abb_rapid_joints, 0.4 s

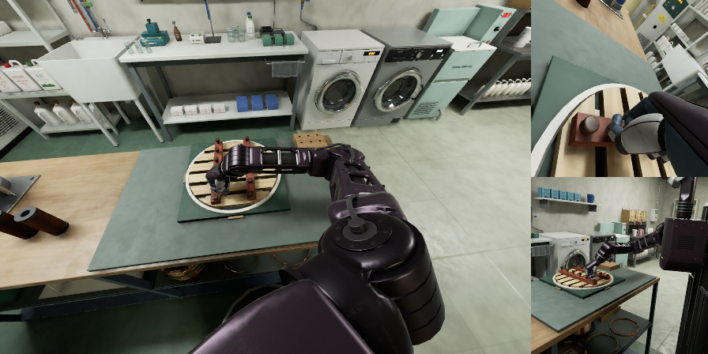R joints 46 53 -59 117 44 -63 34, 478 -139 63, 1 0 -100, 90 44 1, 0, tips 29 54 85, 17 35 53, 5 33 53, -8 32 50, -19 32 46. Torso joints 630. Base. Head -38 52. Camera 107 -49 565, 49 -38 -78, -62 -78 0
MoveAbsJ [45.7,52.9,-59.1,117.1,44.4,-63.2,33.7], vmax, fine, tool0;
g_MoveTo 0.0;
Set_thumb [28.8,54.5,85.4];
Set_index [17.3,35.5,53.1];
Set_middle [4.5,33.4,53.4];
Set_ring [-8.0,31.8,49.7];
Set_little [-18.6,31.7,46.2];
Set_torso [630.0];
Set_base [0.0,0.0,0.0];
Set_head [-38.3,51.5];

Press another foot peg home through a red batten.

MoveAbsJ [44.2,52.3,-59.8,115.4,43.4,-61.7,33.3], vmax, fine, tool0;
Set_thumb [29.0,54.8,85.3];
Set_middle [4.5,33.8,54.1];
Set_ring [-8.1,31.8,49.6];
Set_little [-18.5,31.8,46.1];
Set_torso [629.1];
Set_base [0.0,0.2,0.0];
